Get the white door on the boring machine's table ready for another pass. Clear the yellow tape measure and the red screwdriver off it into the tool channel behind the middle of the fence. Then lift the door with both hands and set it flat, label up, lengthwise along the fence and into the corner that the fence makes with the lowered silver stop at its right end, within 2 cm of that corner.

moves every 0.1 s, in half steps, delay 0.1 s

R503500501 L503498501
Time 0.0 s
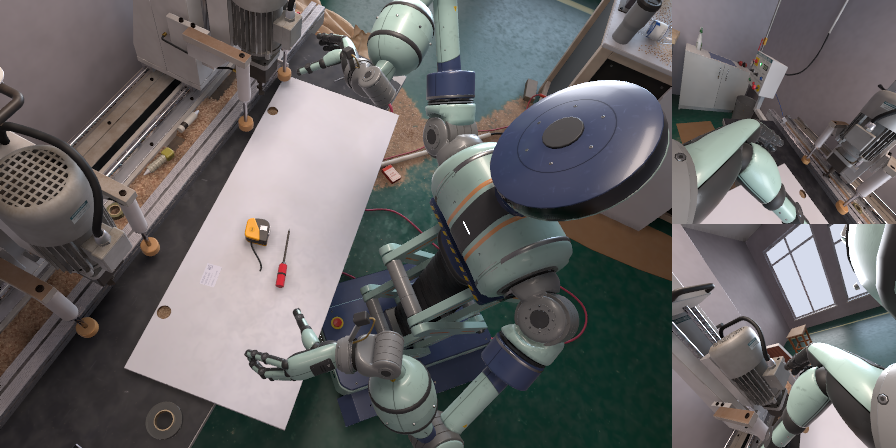C562 R511692460419549531537501593096t515488623i521606624m504606625r487607622e582655490 L500723309439550562570497571096t515512623i521394624m504394625r487393622e590764267

L503498501
Ri501500500r500489501
Ri502500500m501500500r500458494
Ri502500500m502500500r502437467
Rm502500500r503450448
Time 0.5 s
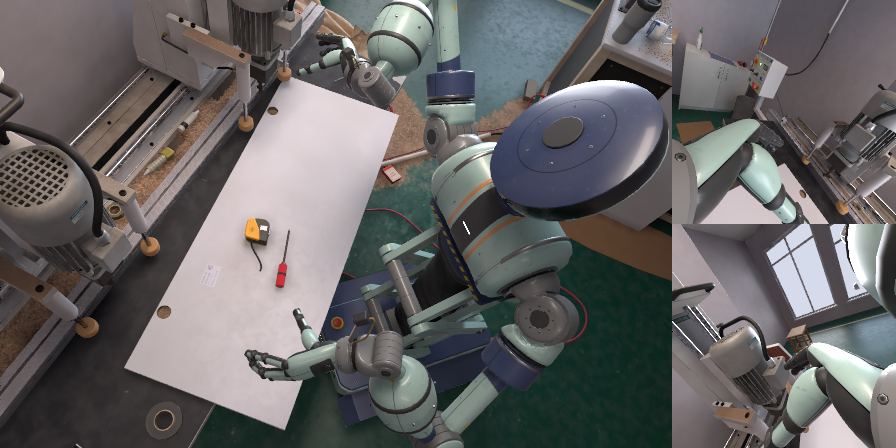C562 R511692460419549531537501593096t515488623i523605624m505606625r488561613e582654490 L500723309440550562570497571096t515512623i521394624m504394625r487393622e590764267

Rr502479458
Rr501497480
Rr500499493
Ri500498501r500500495
R502502499496498499500t500504501i500497501m500496500e484486484
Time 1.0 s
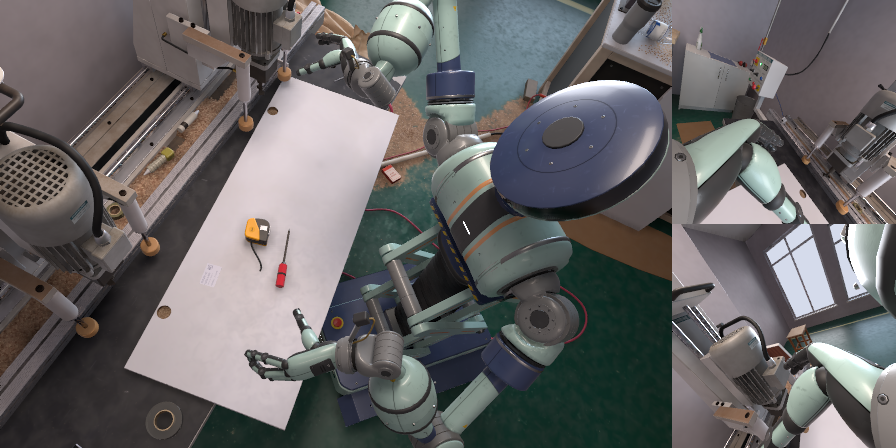C562 R511692460419549532537501593096t515488623i523605624m506606625r490539568e582654490 L500724309440550562570497571096t515512623i521394624m504394625r487393622e590764267

R496508495486496496500t500506502i500494502m500497501e491482480
R489516485474494492500t500519504i500489503m500490501r500500497e496480480
R480528473460490488500t500501500i501500500m500499500r500500499e490492489
R476536466449490485500t500496499e470514506
R475540462442492485500r500500501e456534519
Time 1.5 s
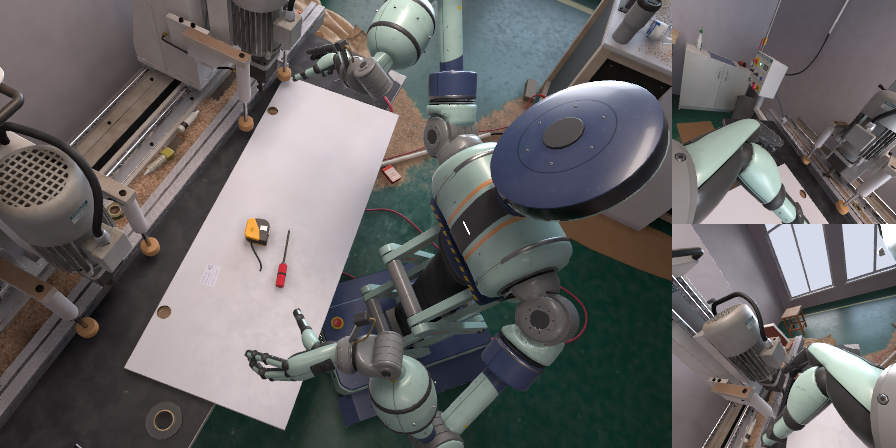C562 R507699453422561511532524592090t515495625i524599626m506601626r490540565e584655491 L501723309440550562570497571096t515512623i521394624m504394625r487393622e590764267

R477542461441496486500i500503499
R480542460441500486500
R484538459441504486500
R489538460441508486500
R491538461441512486500
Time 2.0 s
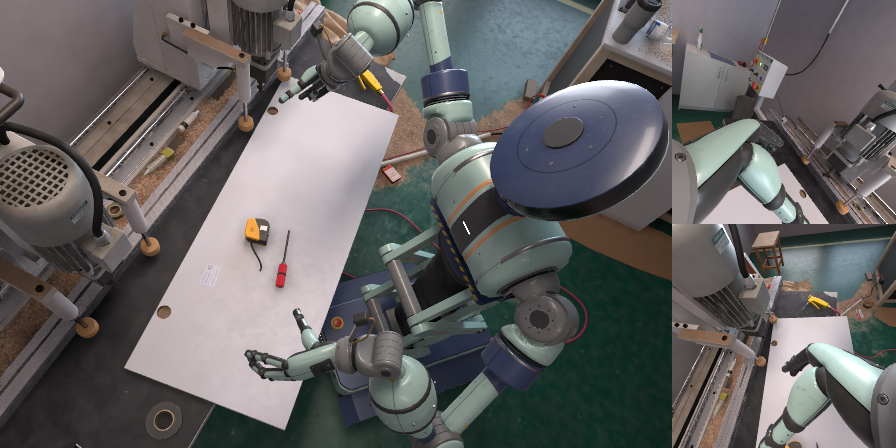C562 R501710441430567476538564567095t515492624i524600626m506602626r490540566e576670499 L500724309440550562570497571096t515512623i521394624m504394625r487393622e590764267

R491538461442516485500
R494536462444520485500
R496534461446524482500
R500534462448526482500
R501536466449528481500
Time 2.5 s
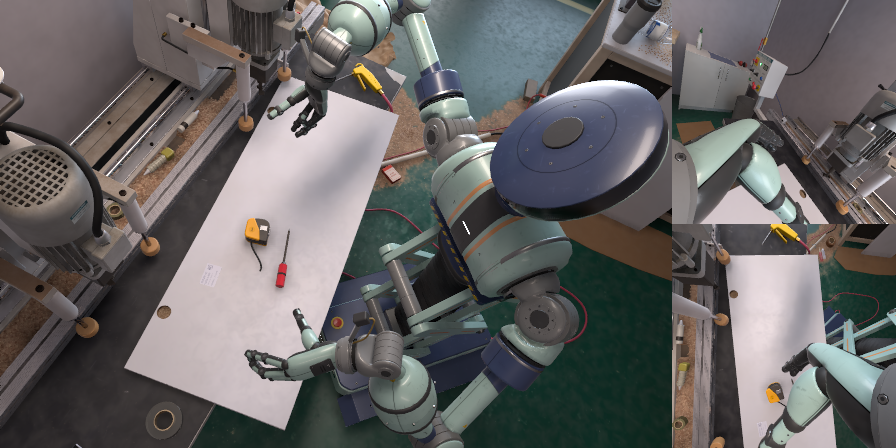C562 R499720429432560457558579519095t515492624i524600626m506602626r490540566e569686504 L500724309440550562570497571096t515512623i521394624m504394625r487393622e590764267

R504536469453532480500e475556506
R506538468455534479500
R508540468457536479500
R508540468458536476500
R509542472460538475500
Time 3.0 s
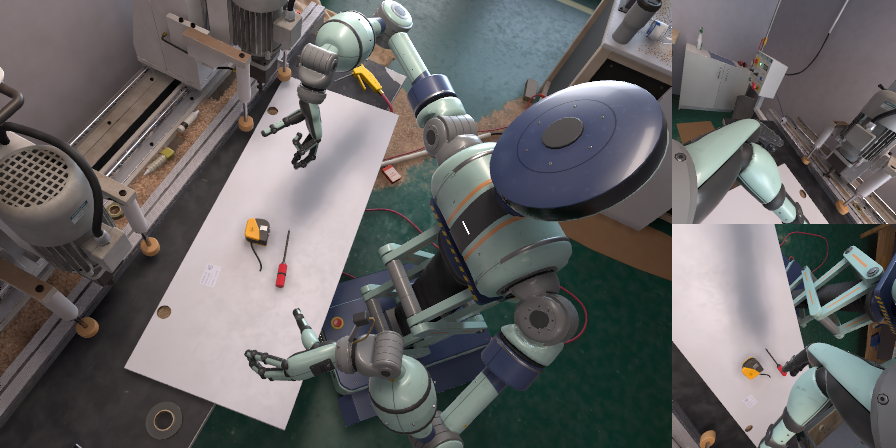C562 R497729418429554455569565468095t515492624i524600626m506602626r490540566e564708506 L500724309440550562570497571096t515512623i521394624m504394625r487393622e590764267

R512546473462540475500e495558497 Le499500503
R512548473464542474500
R510550473466542473500e503536497
R509552472468542473500e500534494
R508556472470544472500e501520496
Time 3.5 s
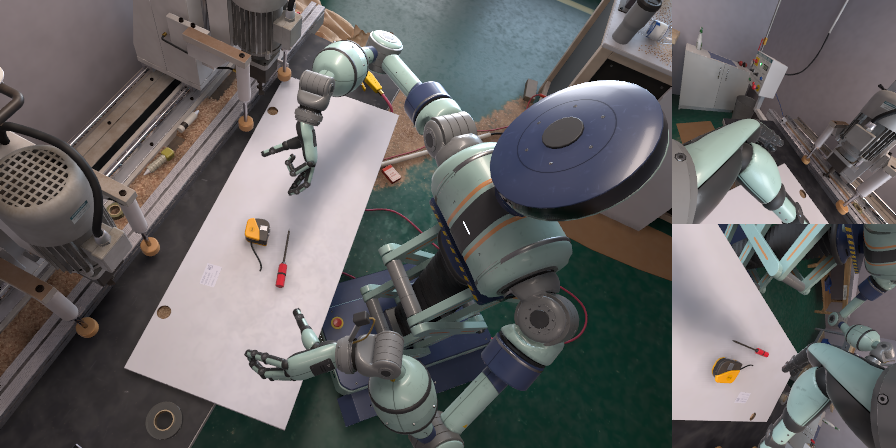C562 R497741411426558464562535429095t515492624i524600626m506602626r490540566e564725505 L500724309440550562570497571096t515512623i521394624m504394625r487393622e590764267

R504560475472546473500
R501562477473548475500
R499564477475550477500
R496568476476552479500e484556476
R493568473477550482500e485602456
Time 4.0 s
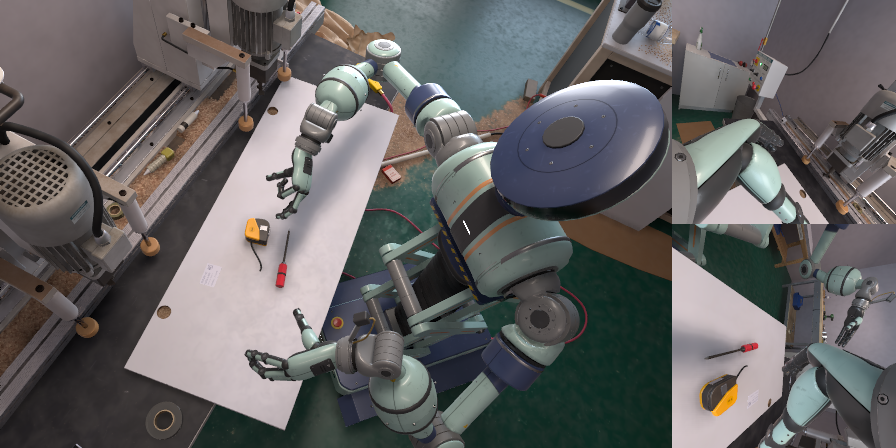C562 R495759402429569483523500403095t515492624i524600626m506602626r490540566e565735503 L500724309440550562570497571096t515512623i521394624m504394625r487393622e591764267

R489568474480550484500e493638435
R491554480484544489500e501628432
R496538487489532493500
R500522494495518497500
hold
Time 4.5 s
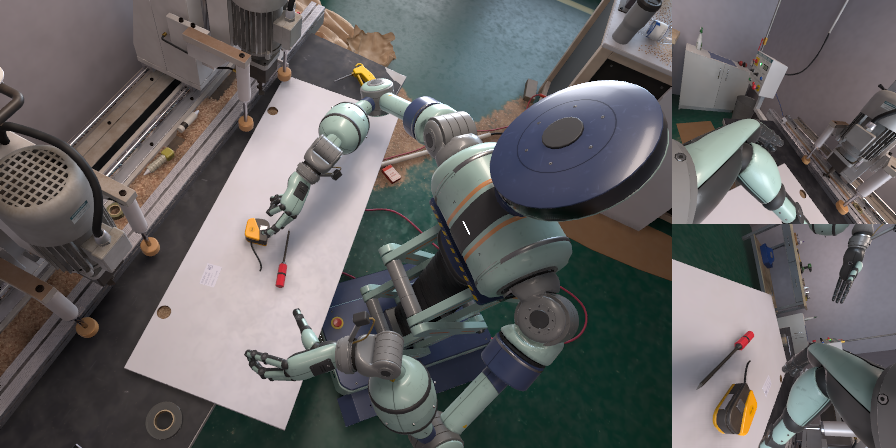C562 R492772398433574496491486401095t515492624i524600626m506602626r490540566e567757494 L500724309440550562570497571096t515512623i521394624m504394625r487393622e590764267

R503502501
hold
hold
hold
R503498503
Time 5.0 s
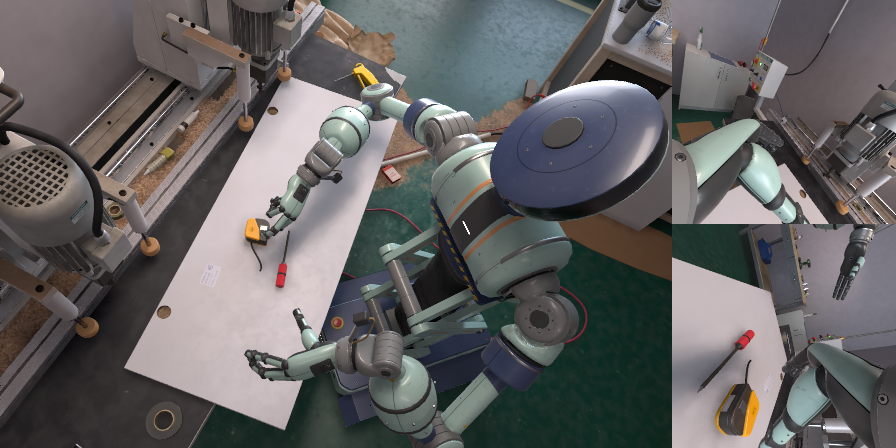C562 R492773398432574497490486402095t515492624i524600626m506602626r490540566e568760492 L500724309440550562570497571096t515512623i521394624m504394625r487393622e590764267

R504498505
R506498506
hold
hold
hold
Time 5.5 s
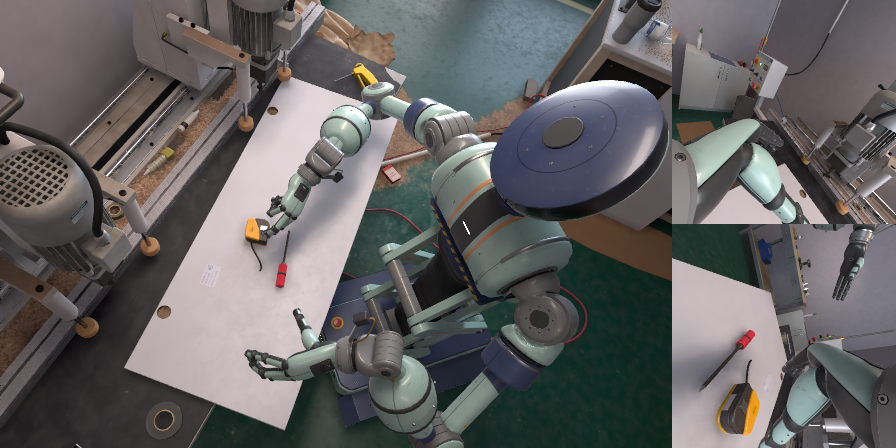C562 R493772399432574497490486402095t515492624i524600626m506602626r490540566e568759492 L500724309440550562570497571096t515512623i521394624m504394625r487393622e590764267

R501504502 L503504501
R503518501e485526488 L503516501e497520505
R503532501e485540488 L503530501e495534504
R503536503e484548489 L503536501e494540502
R501524504e484536489 L503524501e494528502
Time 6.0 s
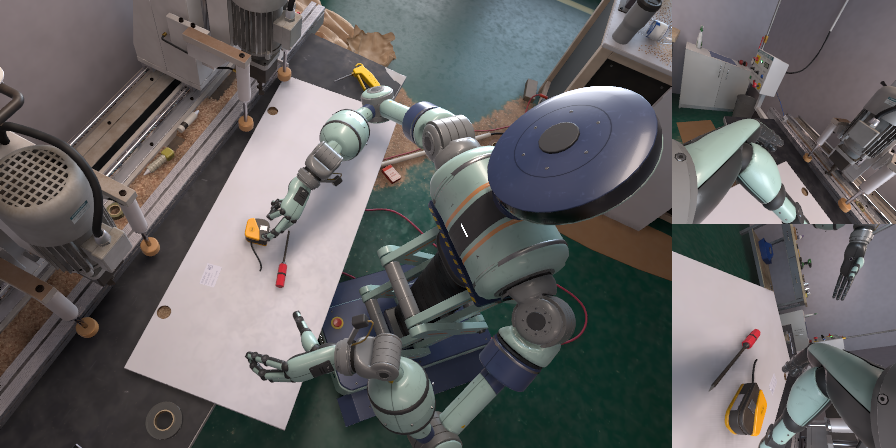C562 R493778398432574497490486402095t515492624i524600626m506602626r490540566e568765492 L500729309440550562570497571096t515512623i521394624m504394625r487393622e591770267

hold
hold
hold
R503502501
R503502501
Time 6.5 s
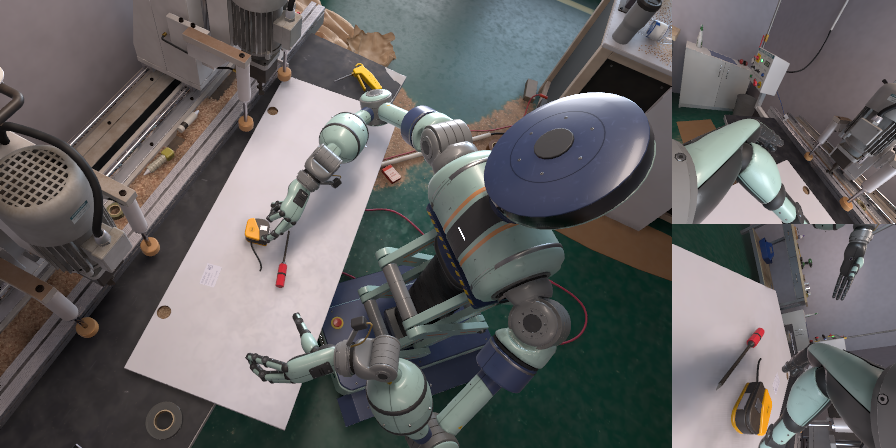C562 R493779399432574497490486402095t515492624i524600626m506602626r490540566e568766492 L501731309440550562570497571096t515512623i521394624m504394625r487393622e590771267

R503502501t500502500m500499500
R499506503t500505500i500500499m500496500
R493516504t500505500i500500499
R483530506m500496500
R477538506i500503498m500497500
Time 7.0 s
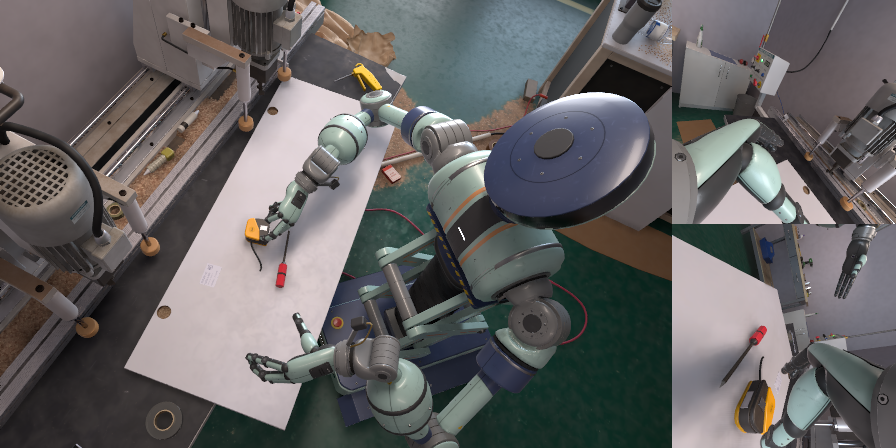C562 R491782399432574497490486402086t515497624i523596627m506599626r490540566e568767492 L501731309440550562570497571096t515512623i521394624m504394625r487393622e590771267

R477540506e488514483
R483538506t500502500i500508498m500499500
R489532504t500510501i500504499m500496500r500500499 L503498501
R494526502t500499500i501506498m501500500r500500501
R498518501t500497500i501499500m500501500r500500501
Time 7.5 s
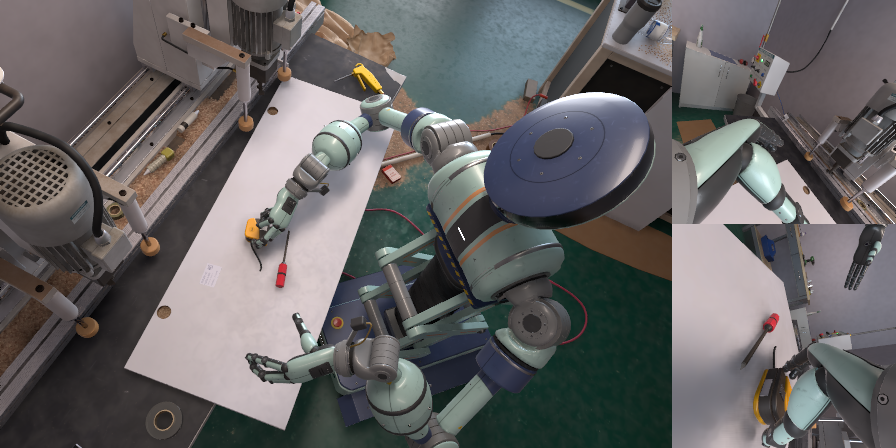C562 R485793400432574497490486402080t515503625i523600626m506595626r490540565e569771490 L500731309440550562570497571096t515512623i521394624m504394625r487393622e590771267

R501510502i500498500
R501504502i500496500
Rt500501500i500499500m500499500
Rt500511501i500498501m500494500r500500498
Rt500499500i500500499m500500499r500501500
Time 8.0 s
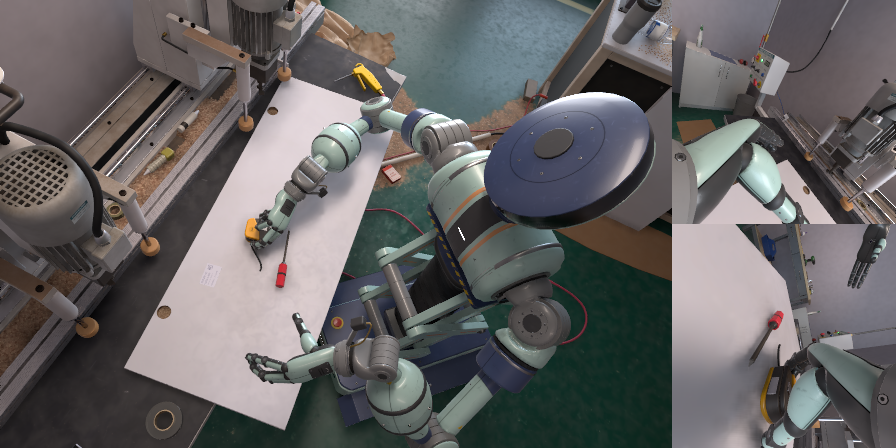C562 R485794400432574497490486402084t515499625i524598626m506596626r490540566e570771489 L500731309440550562570497571096t515512623i521394624m504394625r487393622e590771267

Rt500499499i500496499m500500499
Rt500500499i500504499m500498500r500500501
Rt500506500m500493501
Rt500509500m500490501
Rt500511500m500493500
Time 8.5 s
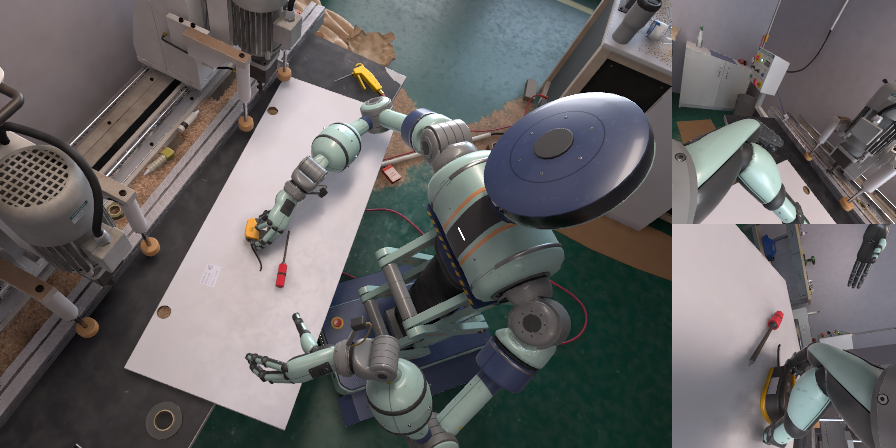C562 R485794400432574497490486402074t515506625i524601625m506588626r490540566e570771489 L500731309440550562570497571096t515512623i521394624m504394625r487393622e590771267

Rt500510500m500503500
Rt500505500i500495501m500496499r500500499
Rt501515499i499489502m500487498r500500497
Rt501525496i499484502m500479496
Rt501527495i499487501r500500497
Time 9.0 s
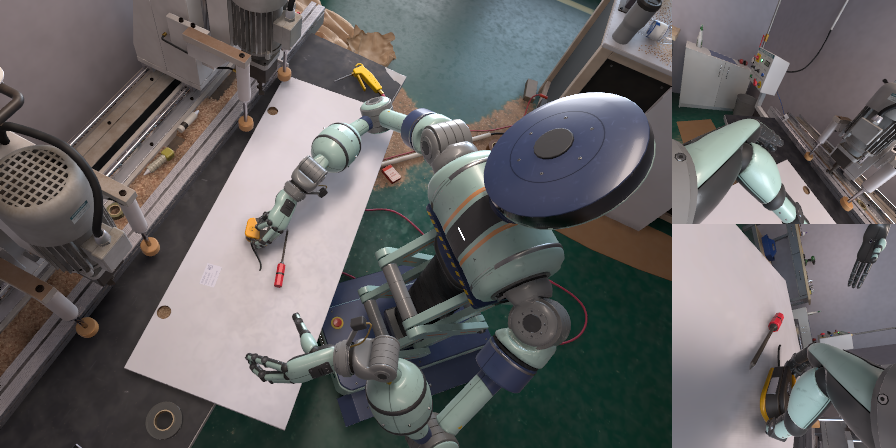C562 R485794400432574497490486402064t515511625i523592627m506588625r490540564e570771489 L500731309440550562570497571096t515512623i521394624m504394625r487393622e590771267

Rt501530494i500490500m500479496r500500497
Rm499478496
R503496501t502530494i500494500r500500497
R501490502
R495482504r500501497
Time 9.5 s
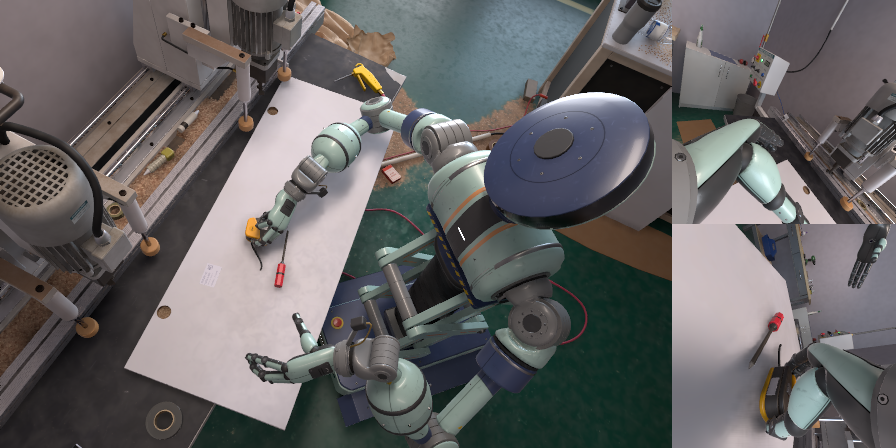C562 R485794400433574497490486401061t516511625i523588627m506587625r490540560e569771489 L500731309440550562570497571096t515512623i521394624m504394625r487393622e590771267

R480468509500502500500e466488492
R463462515500504500500e456486489
R442460522500508500500t499530494m500479496r500501498e449488481
R426464525500510500500e444494472
R415468528500512500500e442498466
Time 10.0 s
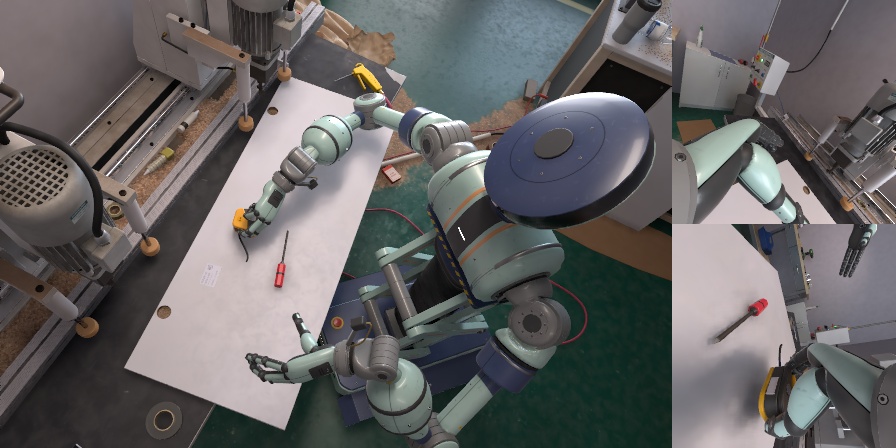C562 R472785404433574500485486402061t516511625i523588627m506587625r490542556e561767488 L500731309440550562570497571096t515512623i521394624m504394625r487393622e590771267

R411478530500514500500e444502460
R407486531499514503500e445504455
R407492531499514503500
R407496531501514502500
R406496529501514502500
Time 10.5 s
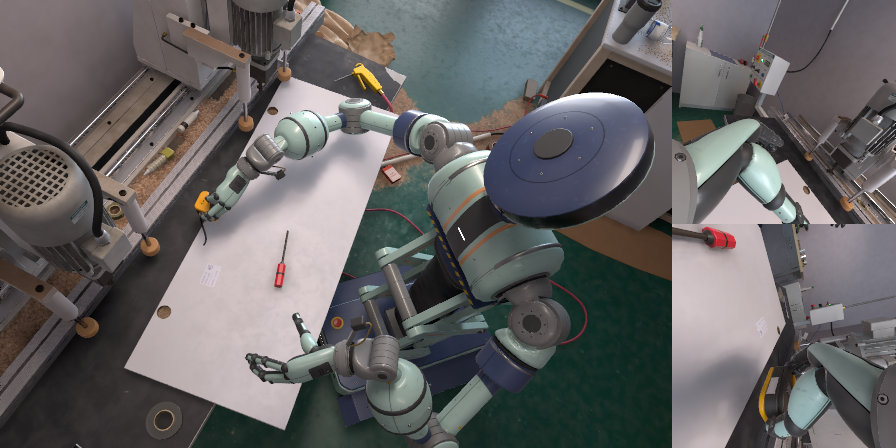C562 R447782412433574509473486405061t516511625i523588627m506587625r490542556e549766480 L500731309440550562570497571096t515512623i521394624m504394625r487393622e590771267

R405498530500514500500
R407498531500514500500t498530494r500501500
R407496531501516502500
R409498530501516502500
R412502527501512502500
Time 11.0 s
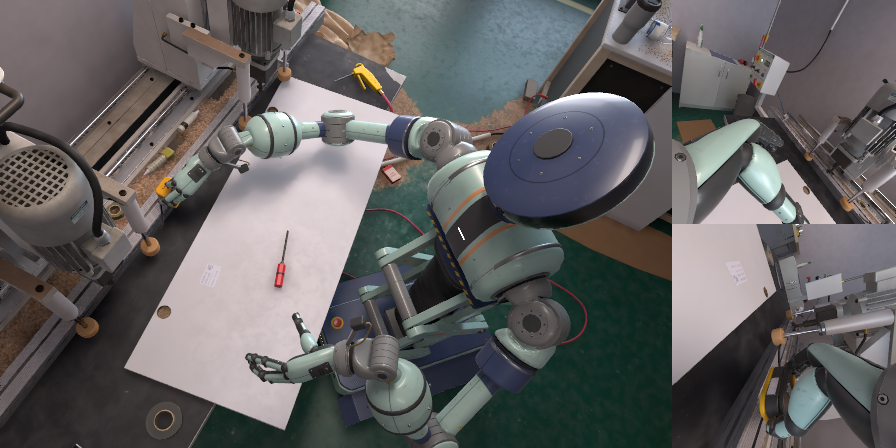C562 R421782421435574517460486409061t515511625i523588627m506587625r490543556e536764467 L500731309440550562570497571096t515512623i521394624m504394625r487393622e590771267

R420508527501508502500
R436518523501506502500
R451522518
R466518513
R482510508
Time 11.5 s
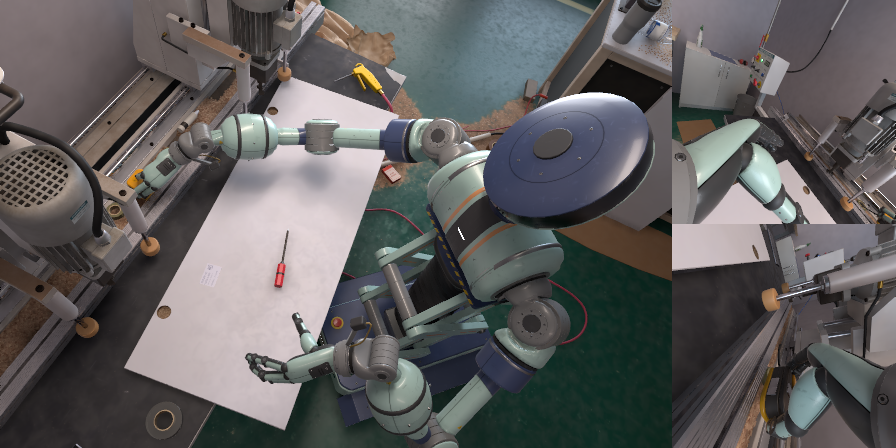C562 R405787426436574520456486411061t515511625i523588627m506587625r490543556e527758456 L500731309440550562570497571096t515512623i521394624m504394625r487393622e590771267

R497504503
hold
hold
hold
hold
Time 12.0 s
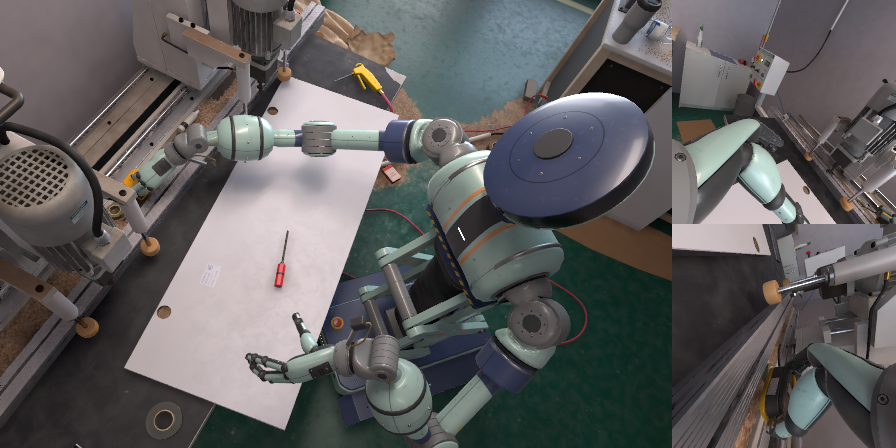C562 R403788427436574520456486411061t515511625i523588627m506587625r490543556e525757452 L500731309440550562570497571096t515512623i521394624m504394625r487393622e590771267

hold
R508496499
hold
hold
R506496500
R506502500
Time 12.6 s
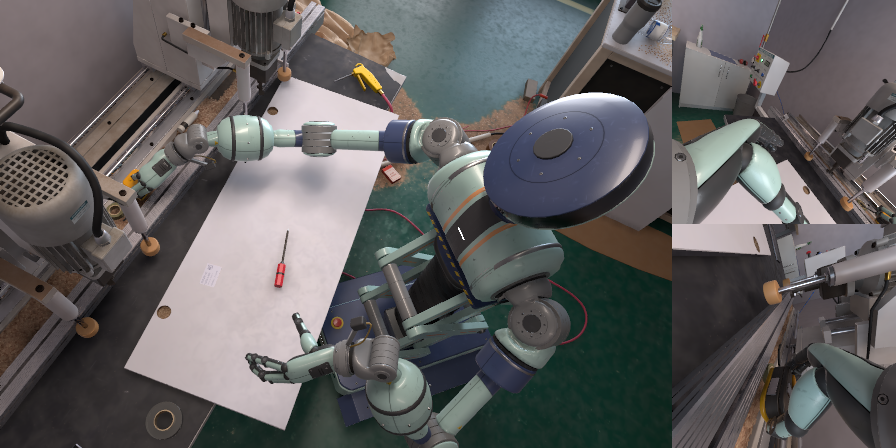C562 R403788427436574520456486411061t515511625i523588627m506587625r490543556e525757453 L500731309440550562570497571096t515512623i521394624m504394625r487393622e590771267

R506510500t501530494i501496500
R505524503
R505532503
R507532502
R509528501
